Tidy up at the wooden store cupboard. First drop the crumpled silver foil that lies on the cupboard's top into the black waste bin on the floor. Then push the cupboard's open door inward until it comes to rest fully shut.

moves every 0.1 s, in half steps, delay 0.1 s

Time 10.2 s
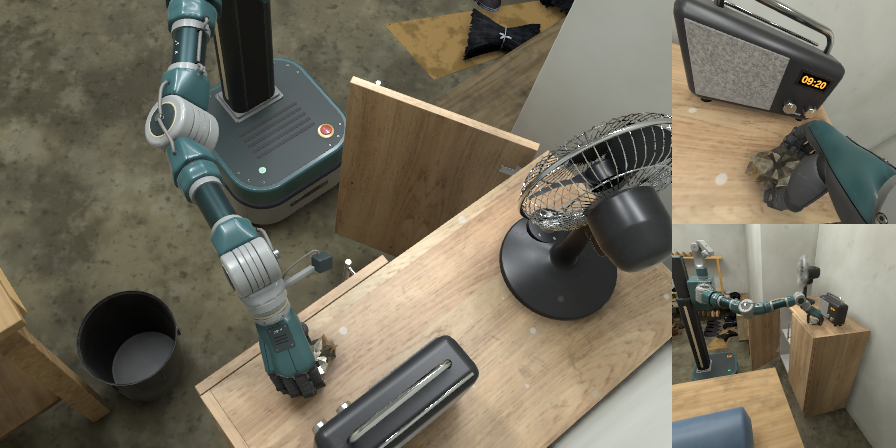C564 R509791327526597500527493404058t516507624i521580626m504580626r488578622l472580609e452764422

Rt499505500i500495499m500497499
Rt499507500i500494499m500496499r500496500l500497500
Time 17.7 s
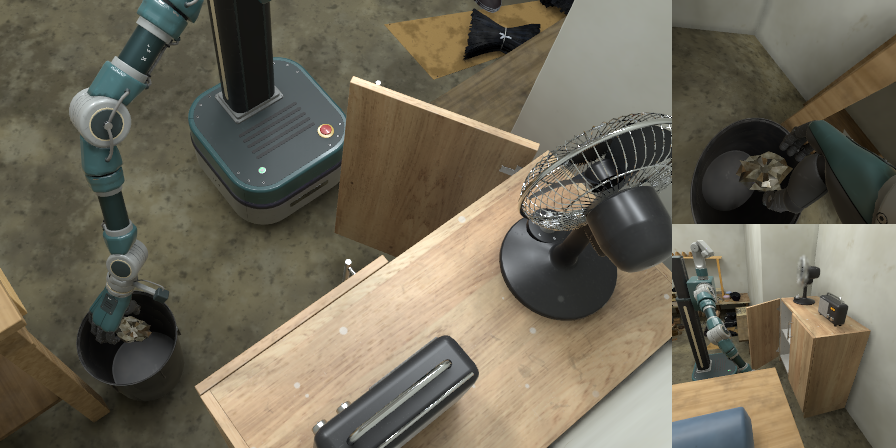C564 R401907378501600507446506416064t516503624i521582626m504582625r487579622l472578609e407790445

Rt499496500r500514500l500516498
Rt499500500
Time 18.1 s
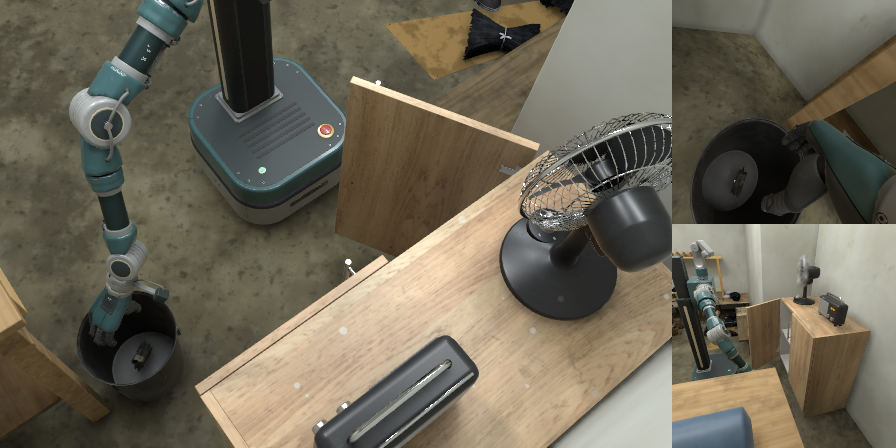C564 R401907378501600507446506416077t515500624i521592626m504592625r487593622l472594607e407790445

hold
hold
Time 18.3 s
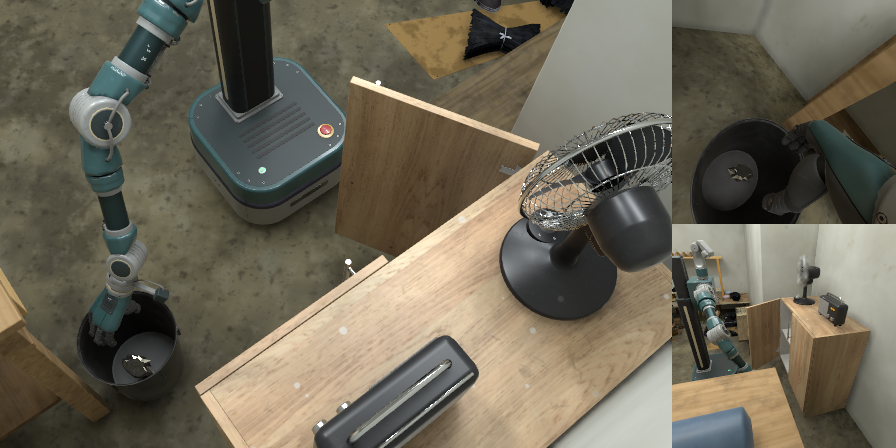C564 R401907378501600507446506416076t515501624i521592626m504592625r487593622l472594607e407790445

hold
hold
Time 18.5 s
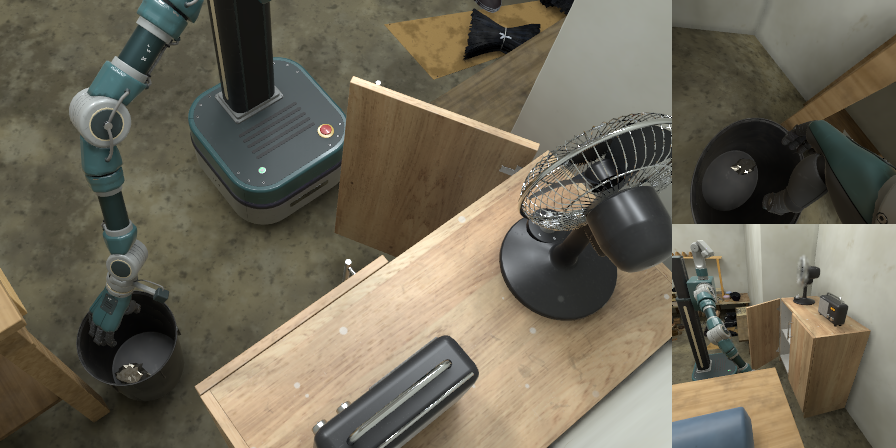C564 R401907378501600507446506416076t515501624i521592626m504592625r487593622l472594607e407790445

hold
hold
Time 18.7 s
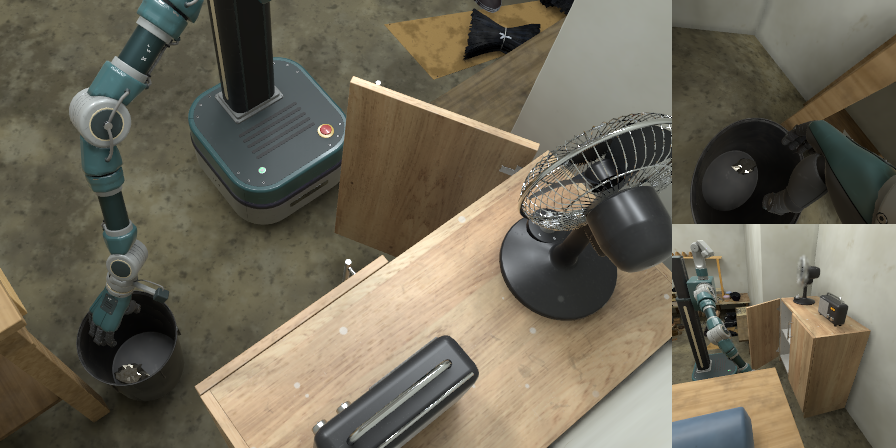C564 R401907378501600507446506416076t515501624i521592626m504592625r487593622l472594607e407790445

R521474504502494499500t500496500i500505500m500505500r500505500l500504498
R540446504505488497500t500490500i500507501m500510500r500510500l500508496
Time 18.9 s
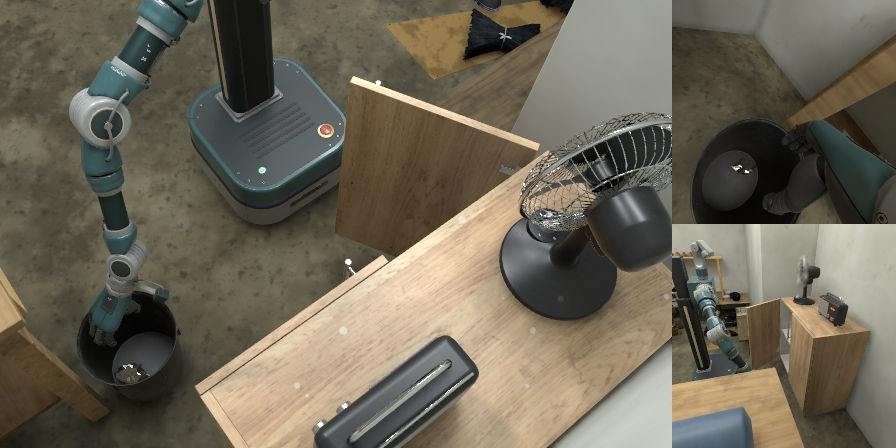C564 R402906379501600507447507415078t515500624i521593626m504593625r487594622l472595607e406789445

R559422504507484496500t500487499i500512499m500513500r500513500l500510495
R565414507509482495500i500509498l500506497
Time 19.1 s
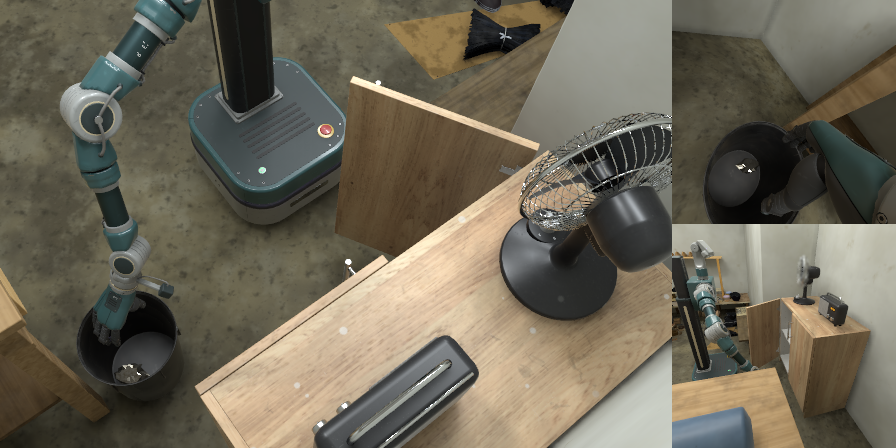C564 R407898379502600509452509413095t515492624i521601626m504602626r487602622l472601604e403782444

R572410510509480495500l500503498
R572410515509480495500
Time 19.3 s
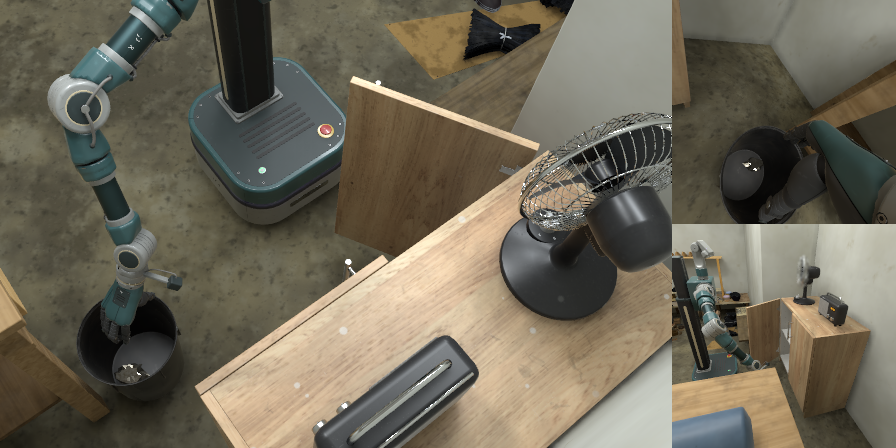C564 R415889379503599512458512410096t515488623i521605624m504606625r487607622l472604603e399775445

R574412518509480495500
R574414521509480495500
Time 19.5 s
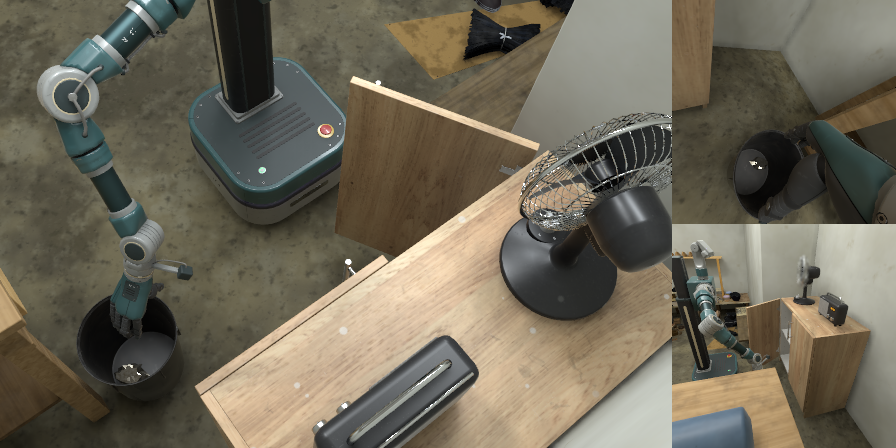C564 R422880381503599515465516408096t515488623i521606624m504606625r487607622l472604602e396769445

R574416525509480495500
R575418531510480497500
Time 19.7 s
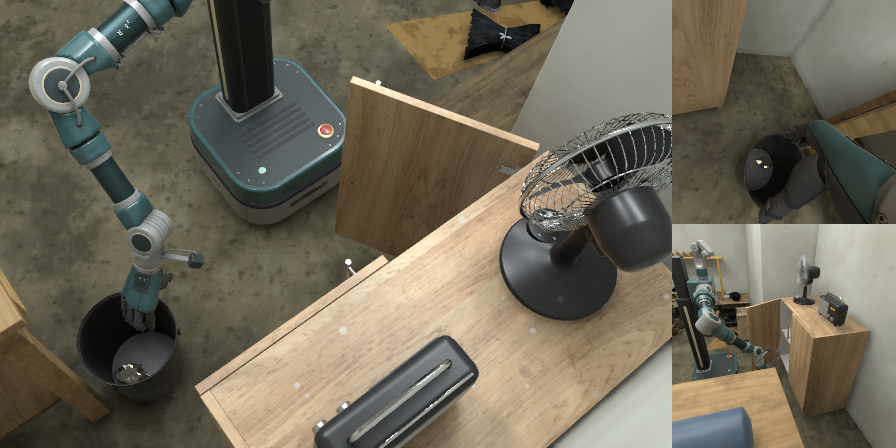C564 R428874383504598518470518406096t515488623i521606624m504606625r487607622l472604602e395767446

R576420536508480498500
R575422539508480498500
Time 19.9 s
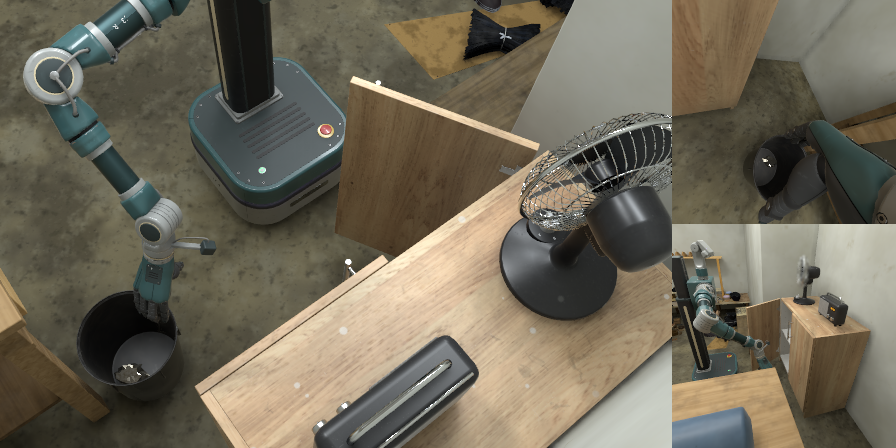C564 R438863387503598521478522405096t515488623i521606624m504606625r487607622l472604602e393762448

R575424543508480498500
R576426545505480497500
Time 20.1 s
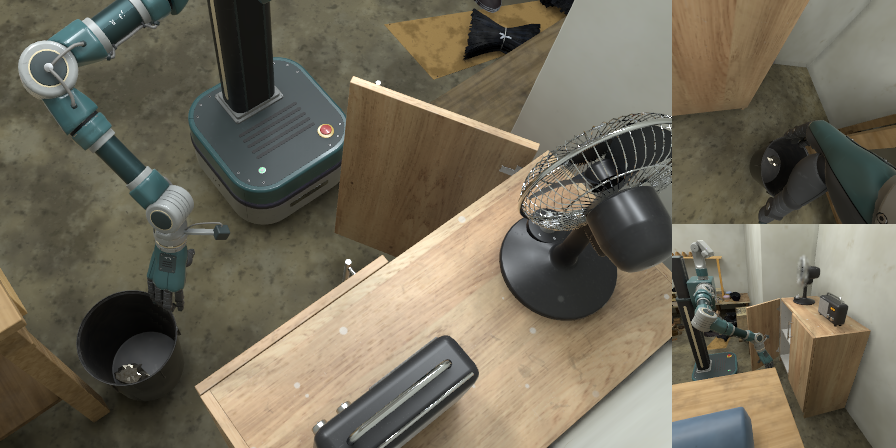C564 R445855391502597524485524404096t515488623i521606624m504606625r487607622l472604602e391760448

R576428548505480497500
R575428550506480499500
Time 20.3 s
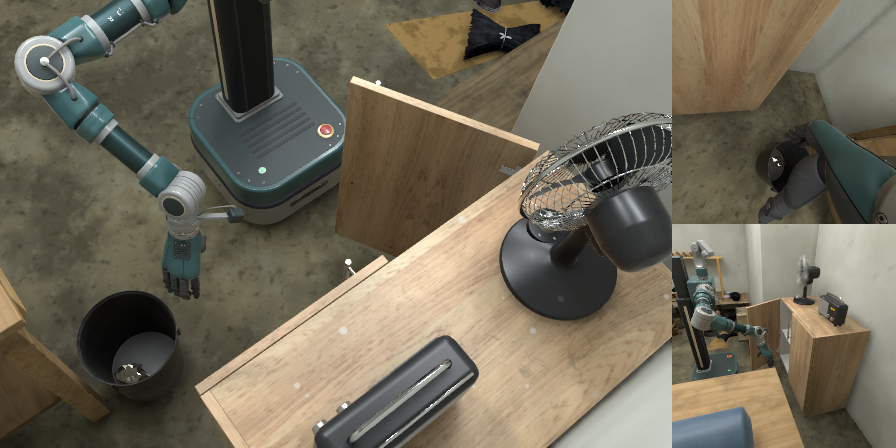C564 R453848396501597526492526404096t515488623i521606624m504606625r487607622l472604602e391759449

R573428551504480500500
R573428554503482498500
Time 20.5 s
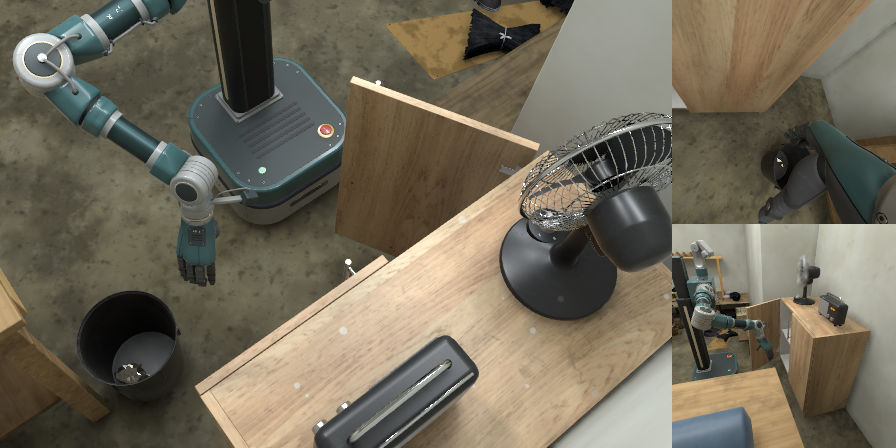C564 R459843400500596527497527404096t515488623i521606624m504606625r487607622l472604602e391758449

R569428556503482498500
R569426559502480499500
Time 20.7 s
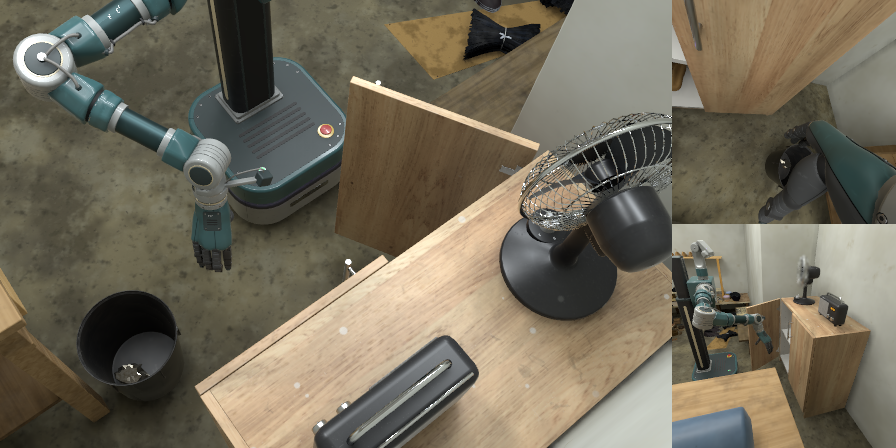C564 R468833407499596528505528404096t515488623i521606624m504606625r487607622l472604602e392758447

R569428559502480499500
R567428560501480497500
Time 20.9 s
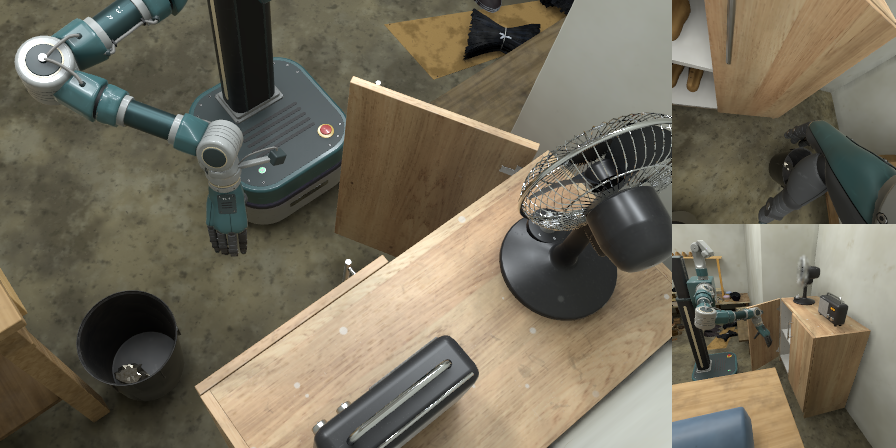C564 R475826413497596528512528405096t515488623i521606624m504606625r487607622l472604602e394759446

R567428560499480498500
R566426563499480498500e535506469
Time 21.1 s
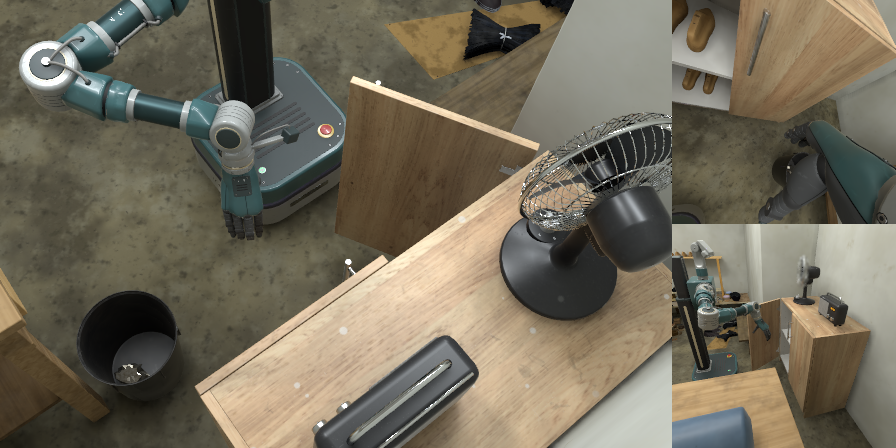C564 R482819419496596527519528406096t515488623i521606624m504606625r487607622l472604602e397760443

R566426563499482498500
R564428564498482497500
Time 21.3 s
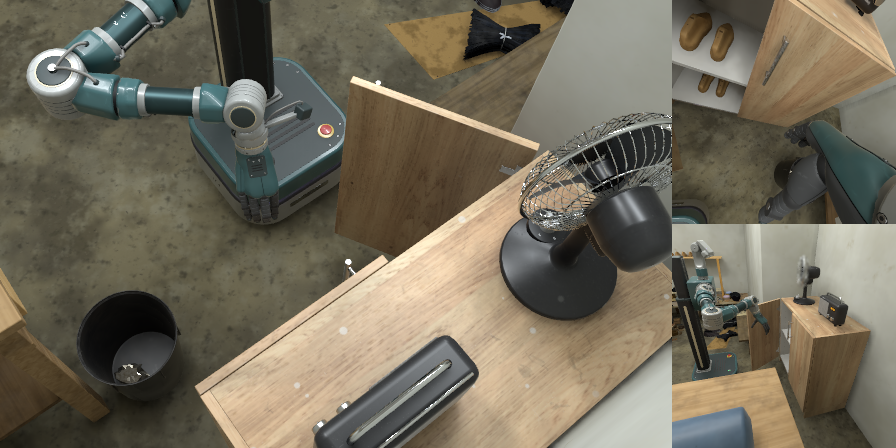C564 R488811425494596526525527407096t515488623i521606624m504606625r487607622l472604602e402761439

R564430564498480497500
R564430564496480498500
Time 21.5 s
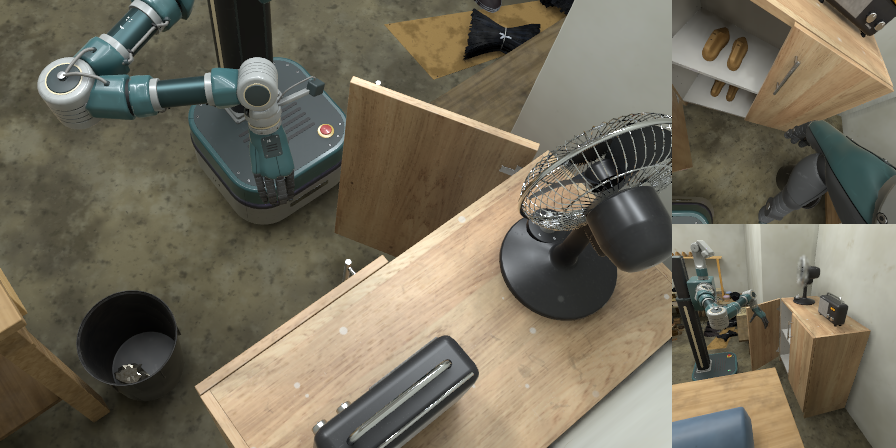C564 R495804431494597525532526409096t515488623i521606624m504606625r487607622l472604602e408762435

R568430566495480496500
R569434568495480496500
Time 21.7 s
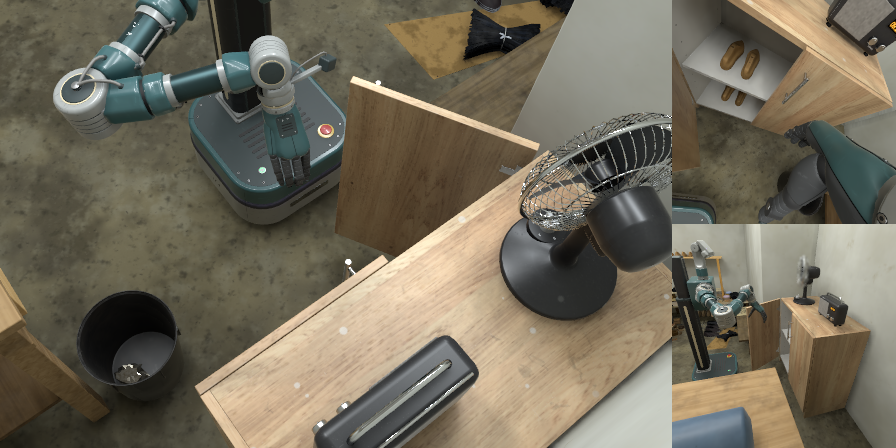C564 R502797438493597523539523411096t515488623i521606624m504606625r487607622l472604602e417762430

R569440571494480494500e595486461
R571446574496480493500e597464467
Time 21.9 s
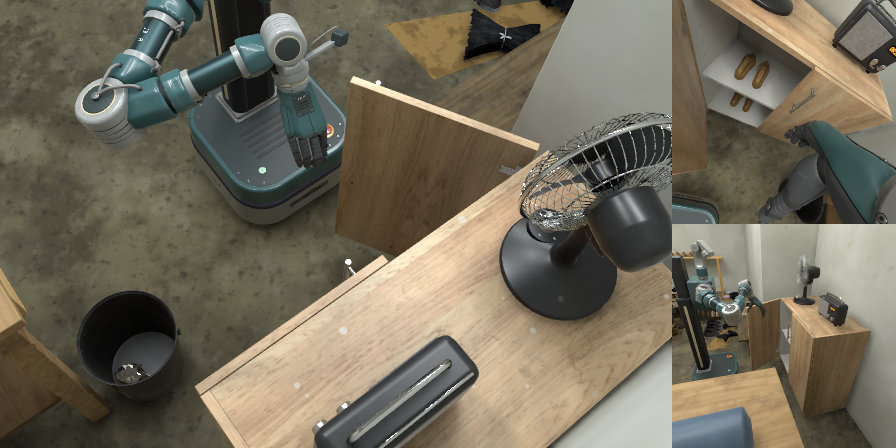C564 R509790445494598520545521413096t515488623i521606624m504606625r487607622l472604602e427761426

R572456580495480491500e594440473
R571464583493480492500e597428483
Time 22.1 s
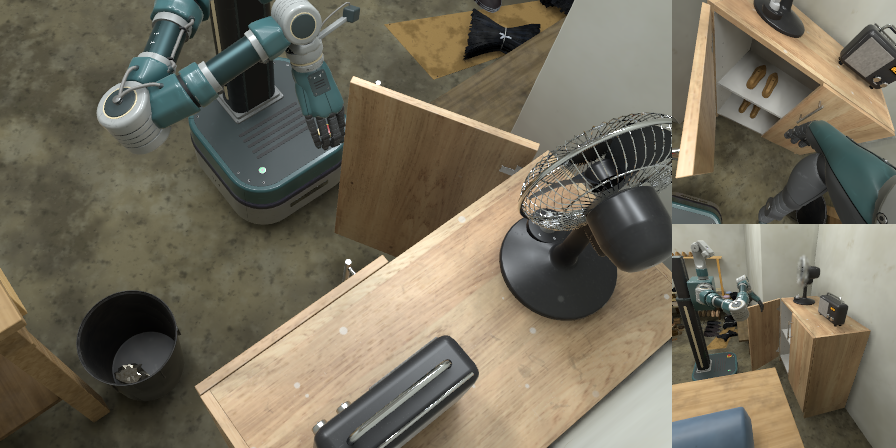C564 R517786452495598518552518416096t515488623i521606624m504606625r487607622l472604602e438756423

R572474587493480492500e604438491
R571482590495480491500e608456497
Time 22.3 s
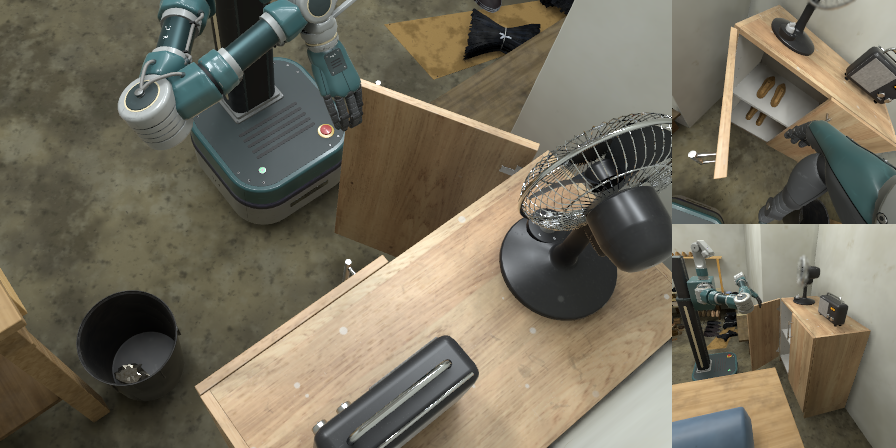C564 R524783461496599515558514420096t515488623i521606624m504606625r487607622l472604602e449748422

R569492591495480491500e611454510
R569496591494480490500e612458519
